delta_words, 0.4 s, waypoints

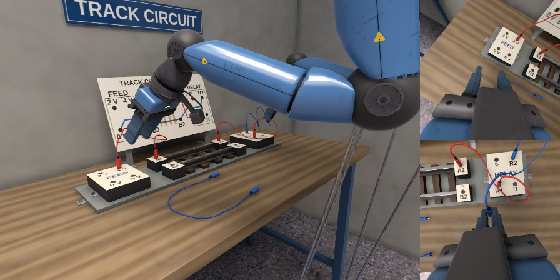R 227 177 1010, -32 87 37, 68 -5 73, 12. L -168 132 572, -57 76 30, 46 0 89, 38. Base. Camera 342, -1 26 97, 100 4 0

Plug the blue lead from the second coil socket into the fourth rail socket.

R left 88 down 2 near 10 tipaway 12 ccw 5 tipleft 17 close 12 L away 1 B500500500
